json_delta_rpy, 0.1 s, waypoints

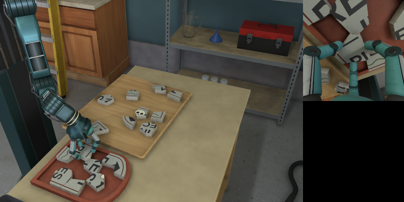R 438 -192 49, 0 1 -100, -88 -48 0, 52, tips 0 -34 153, 30 17 152, -30 17 152. Base. Camera 1062 -829 899, -36 72 -59, 90 44 -2

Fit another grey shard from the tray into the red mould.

{"arm": {"position": {"x": -2.0, "y": 0.6, "z": -11.6}, "grip": 0.26, "thumb": {"thumb_x": 0.0, "thumb_y": 12.0, "thumb_z": -3.5}, "index": {"index_x": -13.0, "index_y": -9.0, "index_z": -4.2}, "middle": {"middle_x": 13.9, "middle_y": -8.9, "middle_z": -4.9}}, "base": {"forward": -0.4, "left": 0.0, "turn_left": 0.0}}
